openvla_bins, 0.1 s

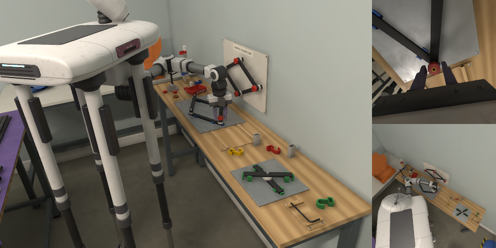R 171 -34 1481, 9 88 46, 99 -15 9, 37. Base. Camera 723, -9 -88 -47

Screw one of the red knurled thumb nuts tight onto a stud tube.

128 128 128 128 128 128 0 128 128 128
